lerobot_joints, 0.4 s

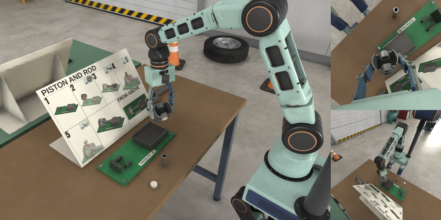R joints -18 24 -12 95 9 67 23, 496 86 113, -10 5 -99, 36 93 1, 75. Torso joints 238. Base. Camera -30 717 728, 50 -62 -60, -78 -63 1
{"j1.pos": -17.6, "j2.pos": 23.8, "j3.pos": -12.0, "j4.pos": 95.3, "j5.pos": 9.1, "j6.pos": 66.8, "j7.pos": 23.1, "grip.pos": 54, "t1.pos": 238.3, "forward.pos": 0.0, "left.pos": 0.0, "turn_left.pos": 0.0}

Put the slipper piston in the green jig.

{"j1.pos": -21.4, "j2.pos": 18.1, "j3.pos": -7.8, "j4.pos": 102.4, "j5.pos": 3.0, "j6.pos": 56.1, "j7.pos": 11.1, "grip.pos": 47, "t1.pos": 238.5, "forward.pos": -0.1, "left.pos": 0.1, "turn_left.pos": 0.0}
